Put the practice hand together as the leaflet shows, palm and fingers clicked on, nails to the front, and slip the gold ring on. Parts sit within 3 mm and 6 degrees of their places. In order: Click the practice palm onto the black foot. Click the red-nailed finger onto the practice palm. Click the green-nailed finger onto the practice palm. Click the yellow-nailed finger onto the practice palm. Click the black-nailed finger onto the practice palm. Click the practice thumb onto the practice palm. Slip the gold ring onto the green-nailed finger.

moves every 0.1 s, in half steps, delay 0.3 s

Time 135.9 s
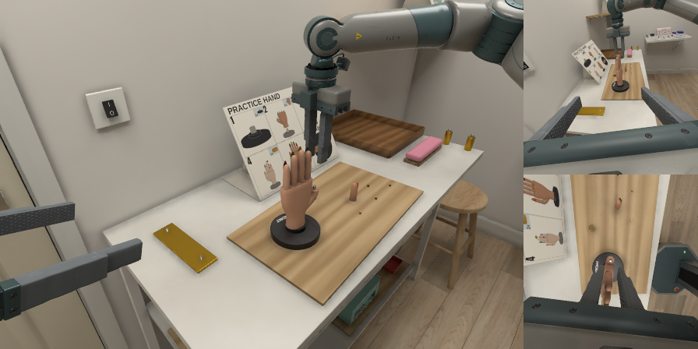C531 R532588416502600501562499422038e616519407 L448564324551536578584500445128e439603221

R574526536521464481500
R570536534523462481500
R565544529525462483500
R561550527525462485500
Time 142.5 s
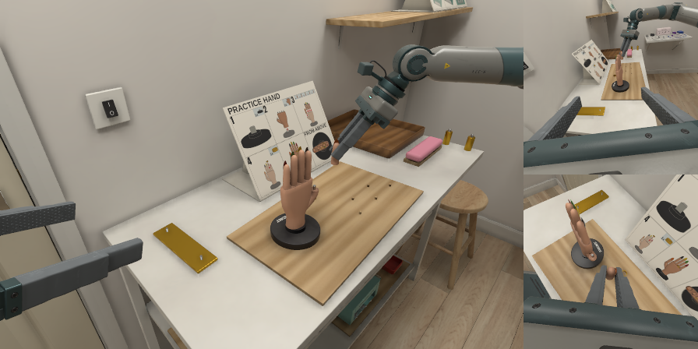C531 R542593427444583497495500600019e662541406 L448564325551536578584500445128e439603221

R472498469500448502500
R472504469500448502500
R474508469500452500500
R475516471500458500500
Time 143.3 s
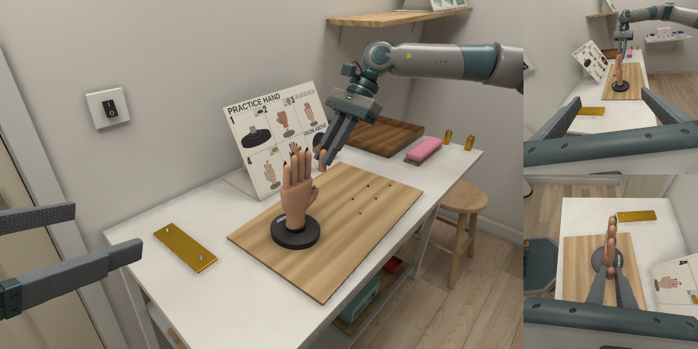C531 R533595417454583469444500583019e645541411 L448564325551536578584500445128e439603221

R491514490
hold
hold
R502498498
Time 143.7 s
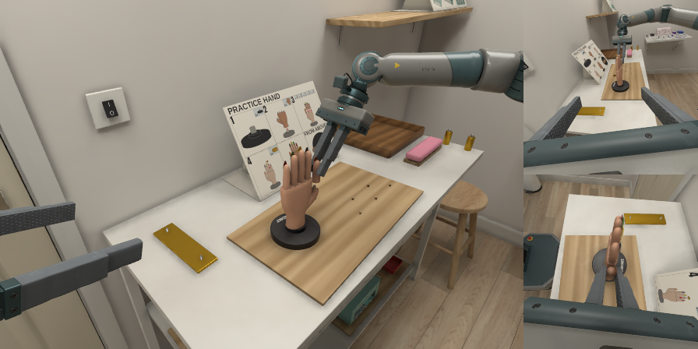C531 R529600414455583466440500580018e641543412 L448564325551536578584500445128e439603221

hold
R502504500e496496500
R502510498
R502514498
R502510498
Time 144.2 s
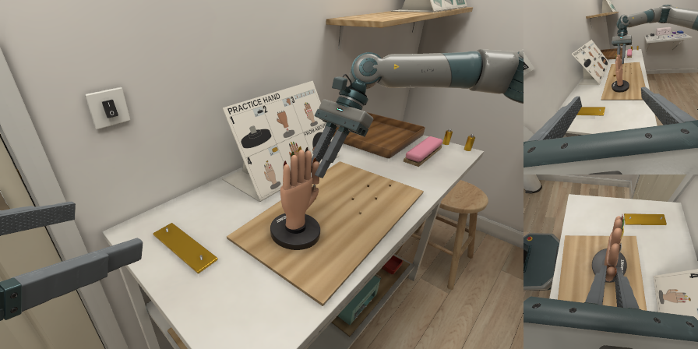C531 R529600414455583466441500580018e641542412 L448564325551536578584500445128e439603221

R502506500
R500502502
R498502500
R496504496
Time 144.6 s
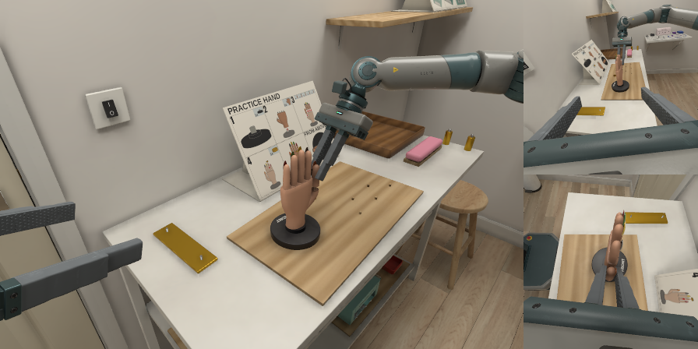C531 R529602414455583466440500580018e641543412 L448564325551536578584500445128e439603221

R498504494
R502504494
R506504496
R508498502
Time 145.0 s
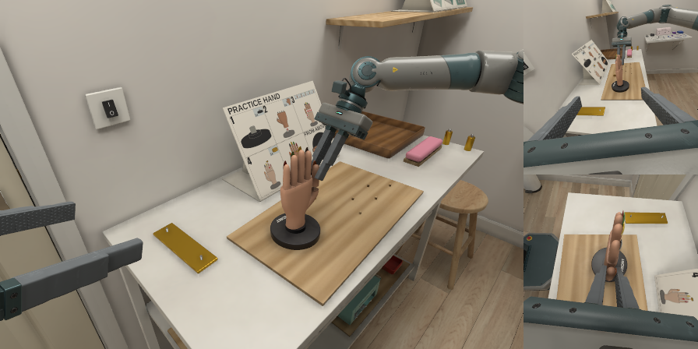C531 R529602414455583466440500580018e641543412 L448564325551536578584500445128e439603221

R506500502
R504502500
R502502500
hold
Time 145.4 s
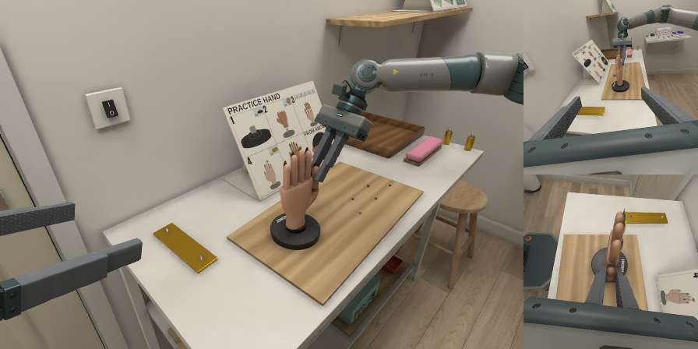C531 R529603414455582466440500580018e642543412 L448564324551536578584500445128e439603221

hold
hold
R502506498
R502512498
R502518498
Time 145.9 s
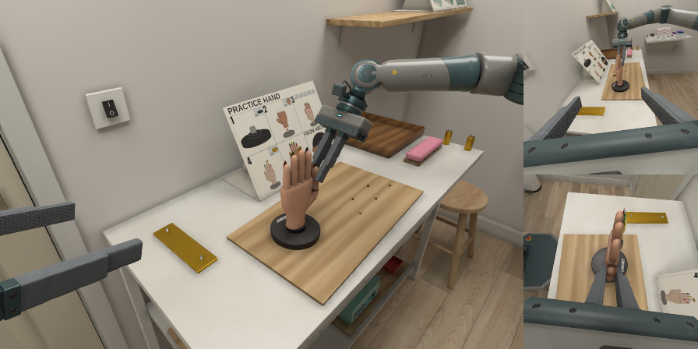C531 R529603414455583466440500580018e641543412 L448564324551536578584500445128e439603221

R502518498
R502520498
R500522498
R500524498
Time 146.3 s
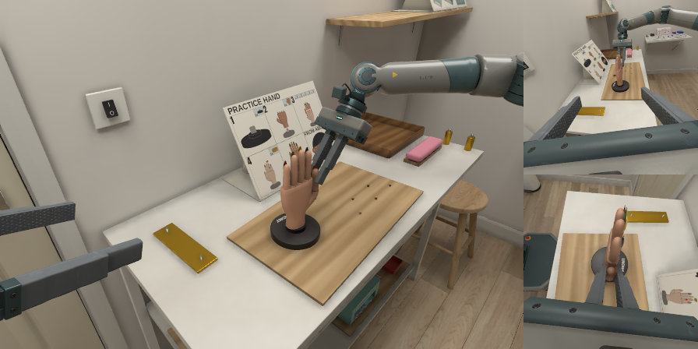C531 R529605414454583467441500580018e641544412 L448564324551536578584500445128e439603221

R500520498
R502514498
R502504498
R502498498
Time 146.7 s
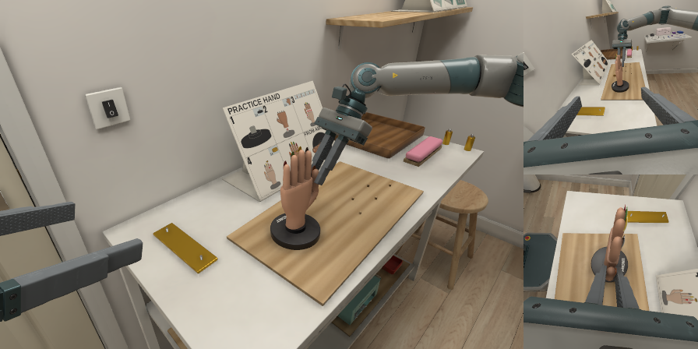C531 R529605414454582466441500580018e641544413 L448564324551536578584500445128e439603221

R502494498
R502492498
hold
hold
hold
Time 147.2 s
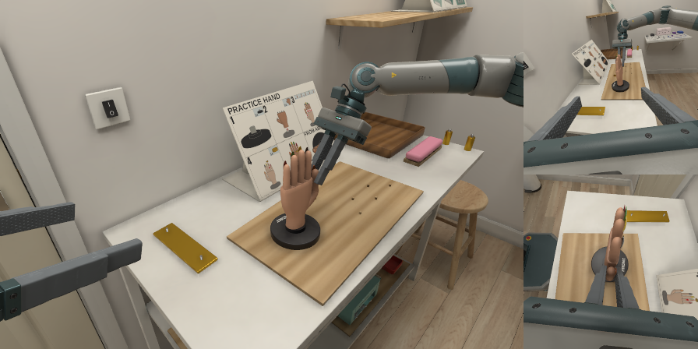C531 R529605414455583466441501580018e641544413 L448564325551536578584500445128e439603221

R502492498500500502511
hold
hold
hold
hold
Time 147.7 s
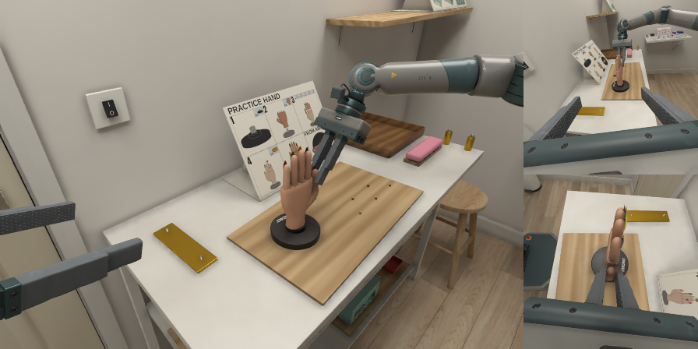C531 R529604414455583466441500580029e641544412 L448564325551536578584500445128e439603221

hold
hold
R516486509
R529474519
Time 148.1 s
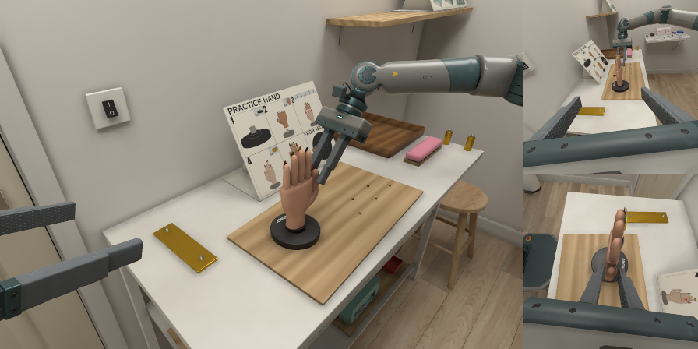C531 R529604414455582466441500580029e642544412 L448564325551536578584500445128e439603221

R540464532500504500500e524490493
R546464536500510500514
R548476546500520500500
R545490556500528500500
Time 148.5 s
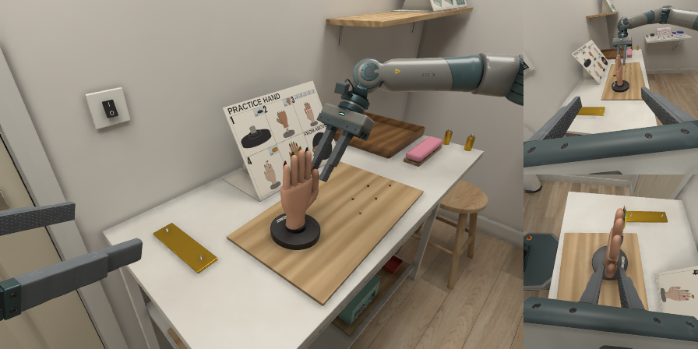C531 R532601417455582466441500581029e644544412 L448564325551536578584500445128e439603221

R541512568500536500500
R534530574500542500500
R524550571500544500500
R515564567502546500500e518516497
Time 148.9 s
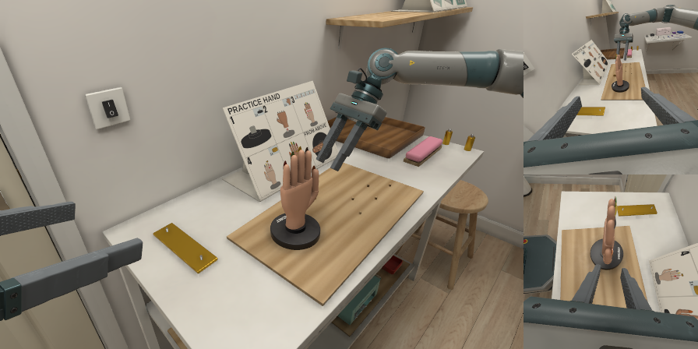C531 R540599427449582474455500589043e652544410 L448564325551536578584500445128e439603221

R503574558502544500500
R494578550502544500500
R486578539502542502500
R483572529502540502500
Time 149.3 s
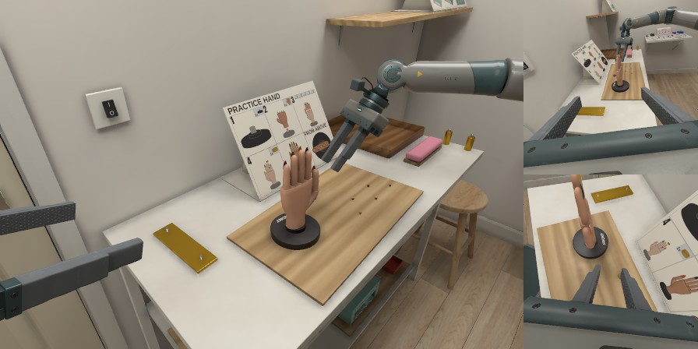C531 R543610438445582488479500598043e656547409 L448564325551536578584500445128e439603221

R479560519502530502500
R480548509500518500500
R486530501500508500500
hold
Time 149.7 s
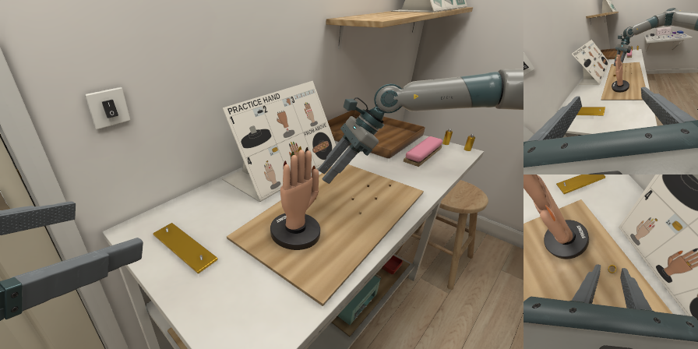C531 R540621443443582499499500600043e655550410 L448564325551536578584500445128e439603221

hold
hold
hold
hold
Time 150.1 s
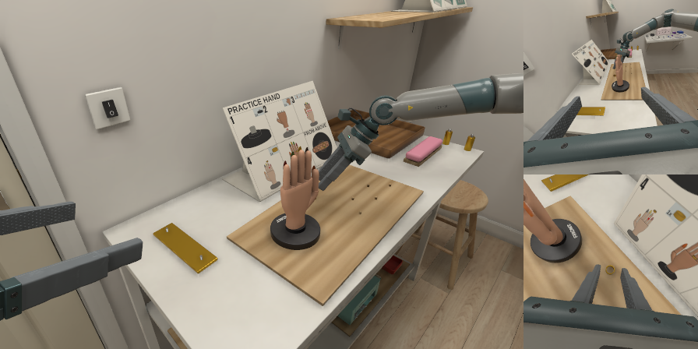C531 R538625444443582501502500600043e653551410 L448564325551536578584500445128e439603221

hold
hold
R500496498
R498496498
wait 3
R494512500
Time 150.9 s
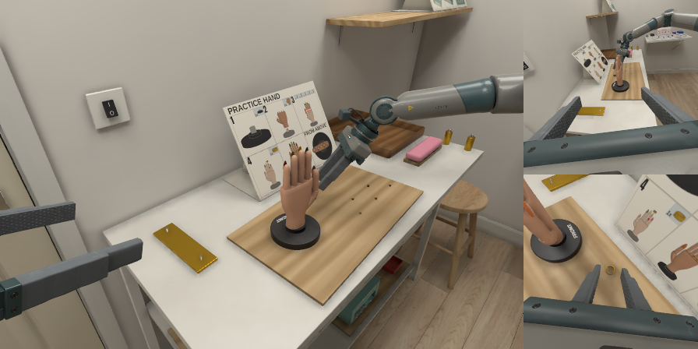C531 R538625444443582501502500600043e653551410 L448564325551536578584500445128e439603221

R486528499
R476546499e465508510
R472554499e457508512
R474548499e457510512
R480536499
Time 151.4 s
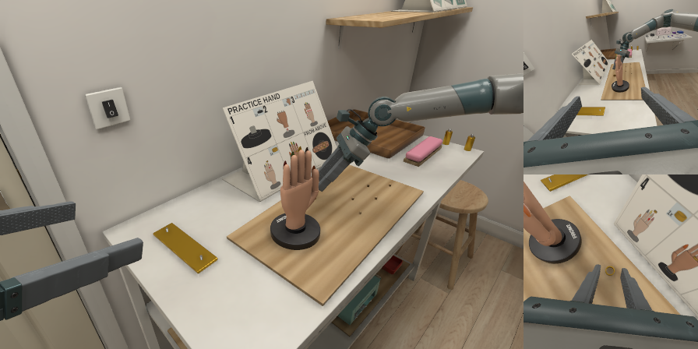C531 R536628444443582501502500600043e651552411 L448564325551536578584500445128e439603221

hold
hold
hold
hold
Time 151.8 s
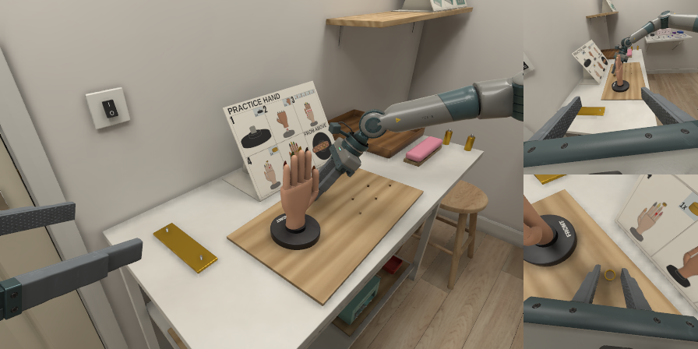C531 R532636444443582501502500600043e646553413 L448564325551536578584500445128e439603221

R502500498500500500477
hold
hold
hold
hold
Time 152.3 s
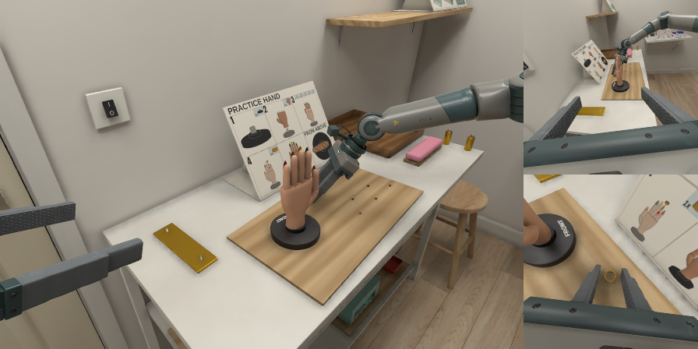C531 R532636444443582501502500600026e646553413 L448564325551536578584500445128e439603221

R500498498500500500496
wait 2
R500478498
R498454496502498500500
R495422486502492500500
R489400473500484500500
R486384463500476500500
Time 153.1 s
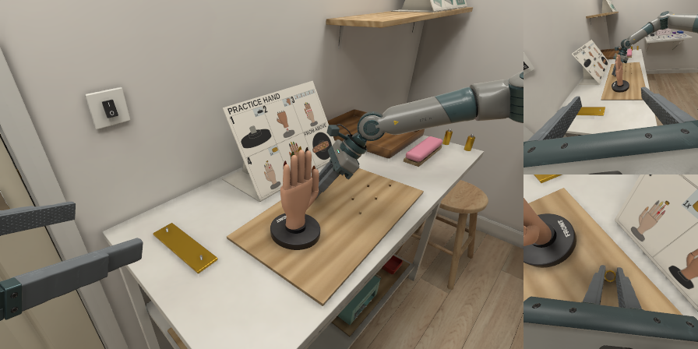C531 R532634444443582501502500600023e646552413 L448564325551536578584500445128e439603221

R482376459500472500500e488462497
R482370457500468500500e478458499
R482368455498468500500e472454499
R482370453498468500500
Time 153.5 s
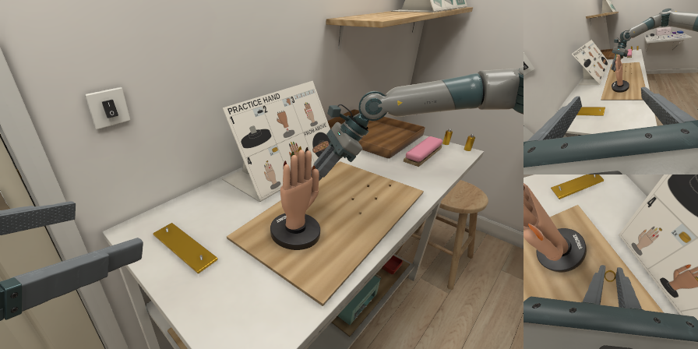C531 R530617439443582495491499600023e647547412 L448564325551536578584500445128e439603221

R480370451500468500500
R479374447500468500500
R479376443500468500500
R473380433500468500500e454450494
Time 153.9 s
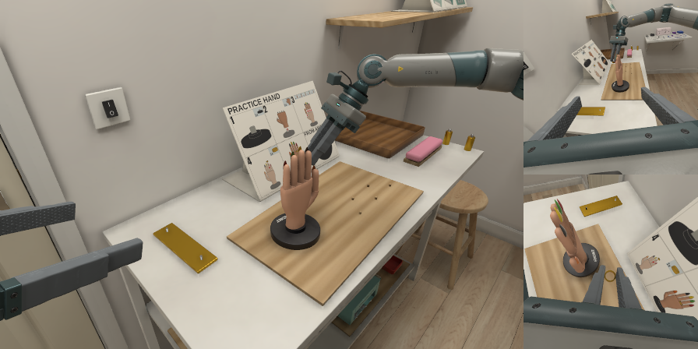C531 R526593431445582484471500596023e643540411 L448564325551536578584500445128e439603221

R470388424500468500500e446448493
R464408410500470500500e446452493
R461434404498472500500e446464495
R461472404498474500500
